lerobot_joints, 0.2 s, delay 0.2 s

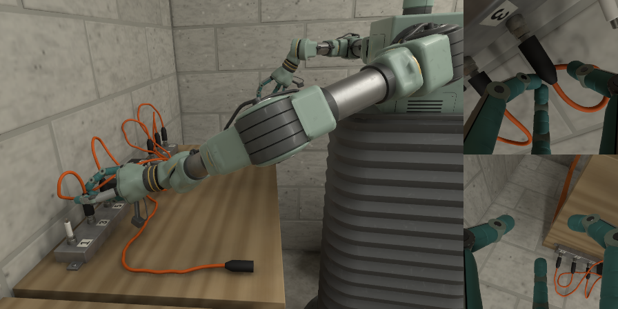R joints 82 87 -81 134 88 -88 -5, 434 -420 187, 54 -10 -84, 14 99 -3, 70, tips 0 -43 147, 37 22 147, -37 21 147. L joints 74 41 -106 77 -3 -54 40, 759 335 106, 97 13 -21, -12 99 5, 23, tips 0 42 146, 7 -4 146, -8 -3 147. Torso joints 408. Base. Camera 270 898 425, 23 -91 -34, -97 -23 -4
{"right_j1.pos": 82.2, "right_j2.pos": 86.5, "right_j3.pos": -80.8, "right_j4.pos": 133.9, "right_j5.pos": 87.7, "right_j6.pos": -88.4, "right_j7.pos": -5.4, "right_grip.pos": 49, "right_thumb_x.pos": 0.0, "right_thumb_y.pos": -42.7, "right_thumb_z.pos": 146.6, "right_index_x.pos": 37.5, "right_index_y.pos": 21.8, "right_index_z.pos": 146.6, "right_middle_x.pos": -37.1, "right_middle_y.pos": 21.0, "right_middle_z.pos": 146.9, "left_j1.pos": 73.9, "left_j2.pos": 41.5, "left_j3.pos": -105.9, "left_j4.pos": 77.3, "left_j5.pos": -3.4, "left_j6.pos": -54.1, "left_j7.pos": 39.5, "left_grip.pos": 16, "left_thumb_x.pos": 0.0, "left_thumb_y.pos": 42.3, "left_thumb_z.pos": 146.1, "left_index_x.pos": 6.7, "left_index_y.pos": -3.7, "left_index_z.pos": 146.3, "left_middle_x.pos": -7.7, "left_middle_y.pos": -3.5, "left_middle_z.pos": 147.0, "t1.pos": 407.9, "forward.pos": 0.0, "left.pos": 0.0, "turn_left.pos": 0.0}

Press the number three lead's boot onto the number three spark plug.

{"right_j1.pos": 82.3, "right_j2.pos": 86.6, "right_j3.pos": -80.7, "right_j4.pos": 134.0, "right_j5.pos": 87.8, "right_j6.pos": -88.5, "right_j7.pos": -5.3, "right_grip.pos": 49, "right_thumb_x.pos": 0.0, "right_thumb_y.pos": -42.6, "right_thumb_z.pos": 146.8, "right_index_x.pos": 37.5, "right_index_y.pos": 21.6, "right_index_z.pos": 147.2, "right_middle_x.pos": -37.1, "right_middle_y.pos": 21.1, "right_middle_z.pos": 146.9, "left_j1.pos": 73.9, "left_j2.pos": 44.1, "left_j3.pos": -105.8, "left_j4.pos": 83.9, "left_j5.pos": -1.6, "left_j6.pos": -58.7, "left_j7.pos": 39.3, "left_grip.pos": 16, "left_thumb_x.pos": 0.0, "left_thumb_y.pos": 42.0, "left_thumb_z.pos": 146.1, "left_index_x.pos": 6.1, "left_index_y.pos": -3.9, "left_index_z.pos": 145.9, "left_middle_x.pos": -6.8, "left_middle_y.pos": -3.8, "left_middle_z.pos": 146.7, "t1.pos": 407.3, "forward.pos": 0.1, "left.pos": 0.0, "turn_left.pos": 0.0}
